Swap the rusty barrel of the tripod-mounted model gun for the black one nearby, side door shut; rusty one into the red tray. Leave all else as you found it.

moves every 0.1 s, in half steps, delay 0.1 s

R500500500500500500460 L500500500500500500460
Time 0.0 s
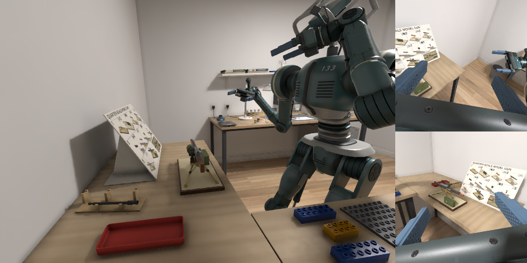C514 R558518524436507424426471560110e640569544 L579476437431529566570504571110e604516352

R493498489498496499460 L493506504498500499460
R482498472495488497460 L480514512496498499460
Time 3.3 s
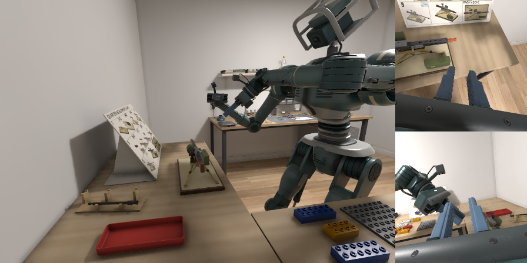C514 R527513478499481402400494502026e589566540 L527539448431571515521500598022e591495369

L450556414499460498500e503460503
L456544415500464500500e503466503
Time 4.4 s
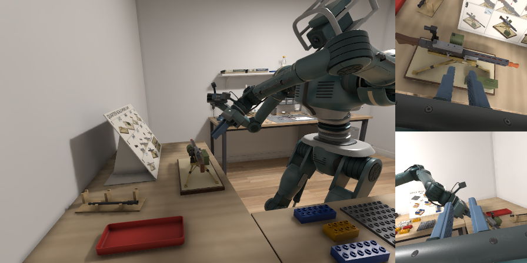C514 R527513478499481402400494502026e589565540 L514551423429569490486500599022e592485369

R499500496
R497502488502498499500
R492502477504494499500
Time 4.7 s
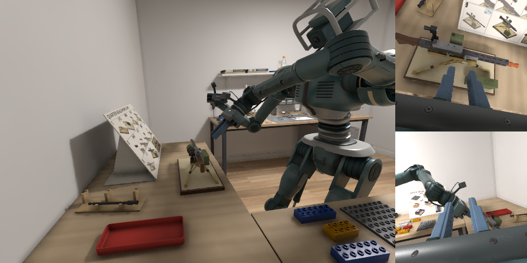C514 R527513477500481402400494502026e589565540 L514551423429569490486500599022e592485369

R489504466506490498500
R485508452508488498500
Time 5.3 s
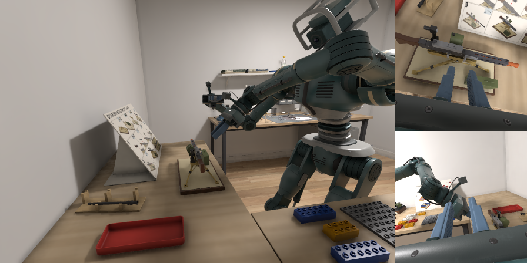C514 R523516461513491401401497487026e575558535 L514551423429569490486500599022e592485369

R479530425525486501500e444454484
R479534429530488502500e444446486
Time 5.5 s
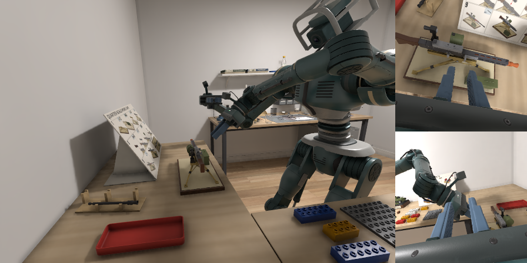C514 R521519453519499402402498481026e569553533 L514551423429569490486500599022e592485369

R477540438534490503500e445442488
R470546450536494505500e449438489
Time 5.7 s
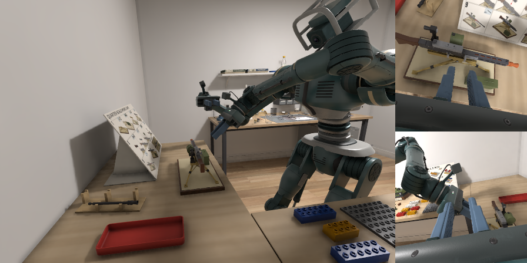C514 R518523445524511403403500476026e563546531 L514551423429569490486500599022e592485369

R465550464538496504500e454434492
R459548480539500506500e459432493
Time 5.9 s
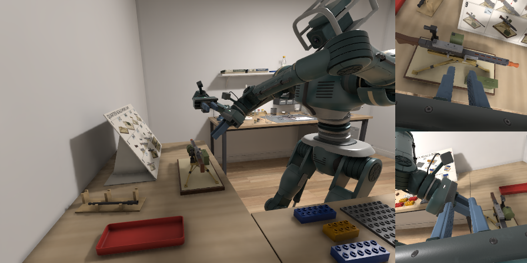C514 R515528440526524406404502474026e558539530 L514551423429569490486500599022e592485369

R453546496538504508500e465436495
R451542509536506511500e470436498
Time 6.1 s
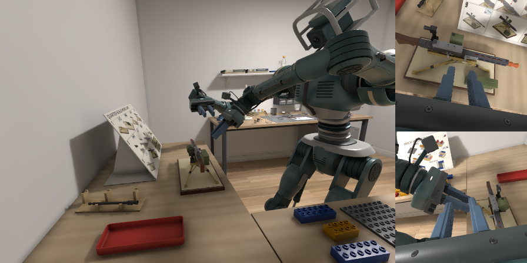C514 R510533439525538411403503474026e554532529 L514551423429569490486500599022e592485369

R449536520534506509500e477440498
R450528528531508508500e481444499
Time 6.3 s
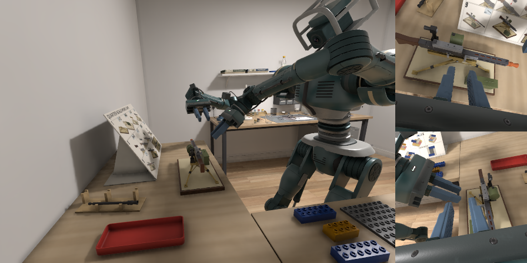C514 R505538440522551417403503476026e551526529 L514551423429569490486500599022e592485369

R451522534527510509500e484452500
R458514534523510508500e491460505
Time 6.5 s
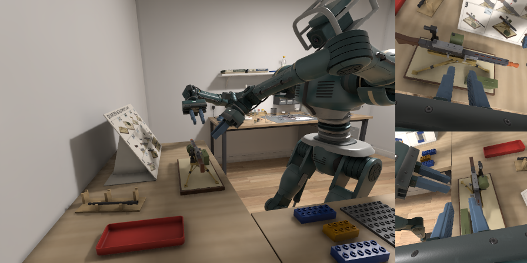C514 R499541444518560422402502480026e549520529 L514551423429569490486500599022e592485369

R465508530519508507500e492468500
R473506524514506505500e494474500
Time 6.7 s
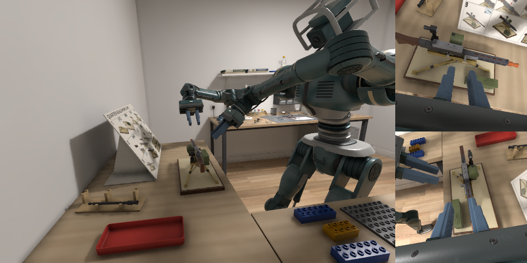C514 R495542448513567427401501483026e549517529 L514551423429569490486500599022e592485369

R485504514507504502500
R495500505502502501500
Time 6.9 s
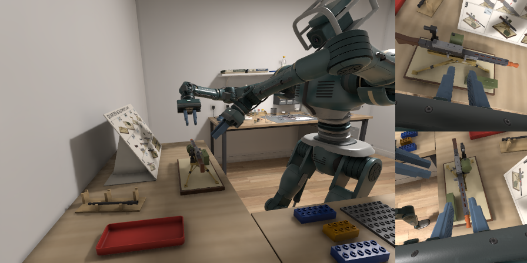C514 R492543450511570430401500485026e548515529 L514551423429569490486500599022e592485369

hold
R500500500
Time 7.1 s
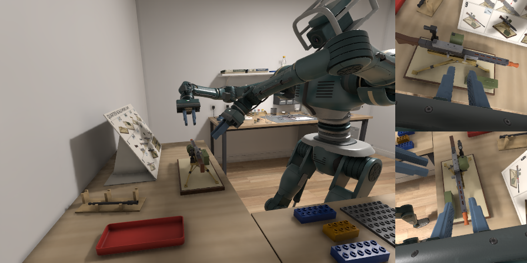C514 R492543450510571430401500486026e548515529 L514551423429569490486500599022e592485369

hold
R500502500 L498502501
R501522502 L488514501
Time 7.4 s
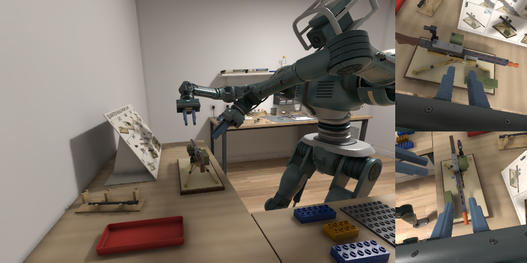C514 R492543450510571430401500486026e548515529 L514551423429569490486500599022e592485369

R502546506502500499500 L474530503498500499500
R500564508 L462540504
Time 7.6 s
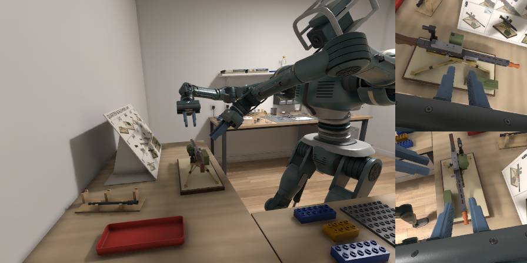C514 R492548451510571430401500486026e549517530 L512554423429570490486500599022e591487371

R503570510501500498500 L457544503
R502560506 L465538501
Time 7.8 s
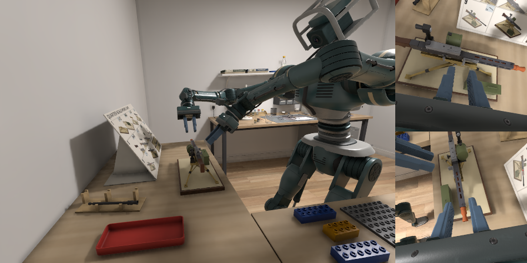C514 R492555452511571431401501486026e550520530 L507559424429570489486501599022e589491374

R501542502 L475526501500500500500
R502532499 L481520497
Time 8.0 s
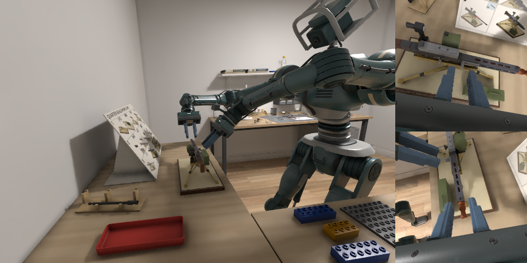C514 R492560452511571431401501486026e550522530 L504562424429570489486501599022e588494376

R500530500 L481518497
R500520500 L487512497
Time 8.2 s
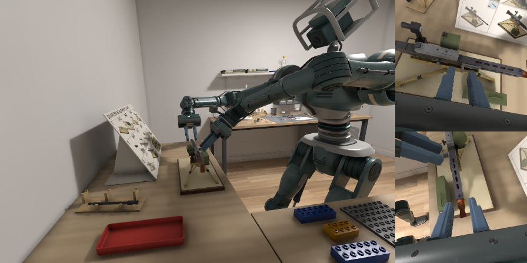C514 R492563452511571431401501486026e550523529 L502564423429570489486501599022e587496377

R500508500
hold
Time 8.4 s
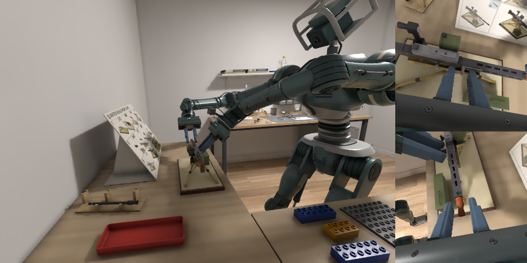C514 R492564452511571431401501486026e550524529 L501564423429570489486501599022e587496377

R500498500500500500474 L501500502500500500478
L500500500
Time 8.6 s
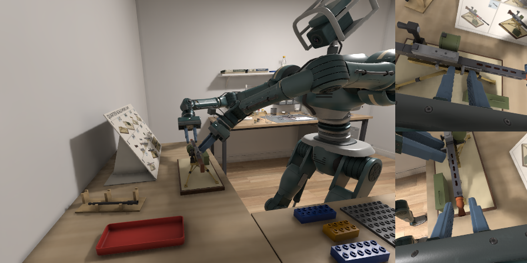C514 R492564452511571431401501486021e550524529 L501564423429570489486501599019e587496378

hold
hold
